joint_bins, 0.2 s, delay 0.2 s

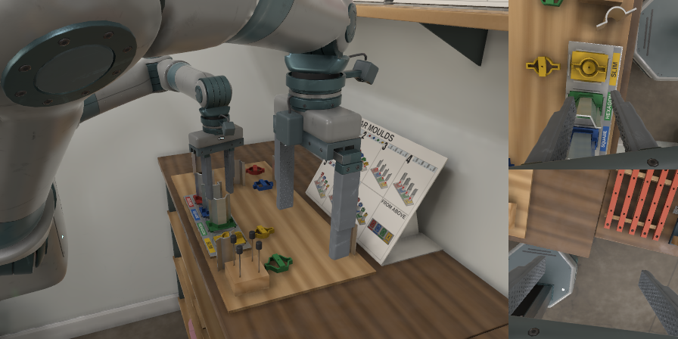R joints -15 132 27 117 -51 79 -142, 455 -362 342, 0 0 -100, 0 -100 0, 128. L joints 97 35 -90 121 96 -91 5, 496 129 157, 0 1 -100, -99 -16 0, 48. Torso joints 672. Base. Camera 187 -776 638, 38 83 -41, 91 -42 -2

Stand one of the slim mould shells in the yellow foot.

128 128 128 128 128 128 128 255 126 107 126 122 125 132 160 96 128 128 128 128
